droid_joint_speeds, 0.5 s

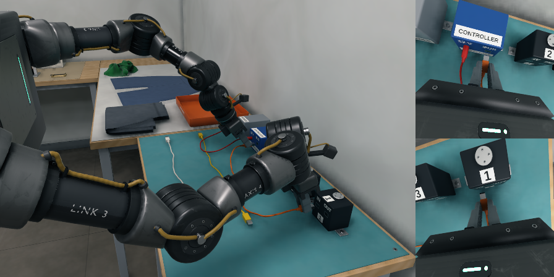R joints 50 -7 -13 59 -47 -90 -116, 704 -83 51, 34 -1 -94, -4 -100 0, 14. L joints 92 31 -122 80 -37 -19 -44, 717 280 50, 57 -2 -82, -3 -100 0, 14. Torso joints 721. Base. Camera 291 -598 522, 28 86 -43, 95 -31 0

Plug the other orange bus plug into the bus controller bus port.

[0.09, 0.02, -0.06, -0.15, 0.06, 0.10, -0.02, 1.00, -0.01, -0.05, 0.01, -0.11, 0.00, 0.06, -0.03, 1.00, 0.000, 0.000, 0.000, 0.000]
